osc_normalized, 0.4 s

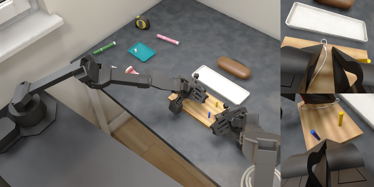R 502 -116 28, 26 70 -67, 95 -33 2, 0. L 572 -6 39, 66 -16 -73, -21 -98 2, 20. Camera -187 -449 1100, 44 47 -77, 63 -77 -11

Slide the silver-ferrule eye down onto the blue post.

[0.008, 0.005, -0.001, 0.012, -0.013, -0.003, 1.00, 0.006, -0.008, -0.054, 0.000, 0.000, 0.000, 0.48]
